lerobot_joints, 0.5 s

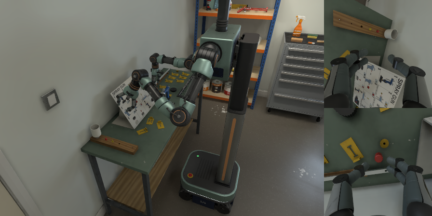R joints 37 2 57 2 -93 -84, 605 -258 76, 0 0 -100, 13 99 0, 40, tips 0 -29 146, 12 28 147, -12 28 147. L joints 7 40 123 27 -97 -152, 511 391 263, 48 17 -86, 85 15 50, 45, tips 0 32 145, 12 -31 146, -12 -31 146. Torso joints 792. Base. Camera -146 1271 979, 34 -75 -57, -92 -40 -3
{"right_j1.pos": 36.8, "right_j2.pos": 2.3, "right_j3.pos": 56.6, "right_j4.pos": 1.9, "right_j5.pos": -93.3, "right_j6.pos": -84.0, "right_grip.pos": 32, "right_thumb_x.pos": 0.0, "right_thumb_y.pos": -29.1, "right_thumb_z.pos": 145.7, "right_index_x.pos": 11.5, "right_index_y.pos": 27.9, "right_index_z.pos": 147.1, "right_middle_x.pos": -11.5, "right_middle_y.pos": 27.8, "right_middle_z.pos": 146.7, "left_j1.pos": 7.2, "left_j2.pos": 39.9, "left_j3.pos": 122.5, "left_j4.pos": 27.4, "left_j5.pos": -97.2, "left_j6.pos": -152.1, "left_grip.pos": 36, "left_thumb_x.pos": 0.0, "left_thumb_y.pos": 31.7, "left_thumb_z.pos": 144.9, "left_index_x.pos": 11.5, "left_index_y.pos": -30.7, "left_index_z.pos": 146.3, "left_middle_x.pos": -11.5, "left_middle_y.pos": -30.7, "left_middle_z.pos": 146.1, "t1.pos": 792.3, "forward.pos": 0.0, "left.pos": 0.0, "turn_left.pos": 0.0}

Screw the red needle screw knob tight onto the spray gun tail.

{"right_j1.pos": 38.1, "right_j2.pos": 2.0, "right_j3.pos": 47.6, "right_j4.pos": 1.7, "right_j5.pos": -85.6, "right_j6.pos": -84.0, "right_grip.pos": 32, "right_thumb_x.pos": 0.0, "right_thumb_y.pos": -29.2, "right_thumb_z.pos": 145.6, "right_index_x.pos": 11.5, "right_index_y.pos": 28.0, "right_index_z.pos": 147.1, "right_middle_x.pos": -11.5, "right_middle_y.pos": 28.1, "right_middle_z.pos": 147.3, "left_j1.pos": 7.2, "left_j2.pos": 39.9, "left_j3.pos": 122.5, "left_j4.pos": 27.4, "left_j5.pos": -97.3, "left_j6.pos": -152.2, "left_grip.pos": 36, "left_thumb_x.pos": 0.0, "left_thumb_y.pos": 31.3, "left_thumb_z.pos": 144.8, "left_index_x.pos": 11.5, "left_index_y.pos": -31.1, "left_index_z.pos": 146.3, "left_middle_x.pos": -11.5, "left_middle_y.pos": -30.4, "left_middle_z.pos": 146.0, "t1.pos": 792.3, "forward.pos": 0.0, "left.pos": 0.0, "turn_left.pos": 0.0}
